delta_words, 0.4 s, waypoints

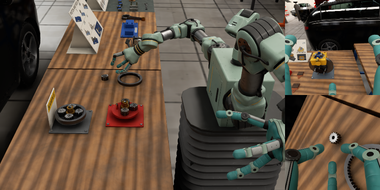R -123 846 1591, -73 68 11, 69 72 6, 38, tips 0 -27 146, 24 14 147, -23 13 146. L 201 491 557, -98 19 -5, -13 -44 89, 142, tips 0 82 147, 71 -41 147, -71 -41 147. Base. Camera 1793, 1 54 84, 100 -2 0

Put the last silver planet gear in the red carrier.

R left 2 away 7 tipleft 1 close 1t500500500i500499500m500500500 L right 0 B500500500
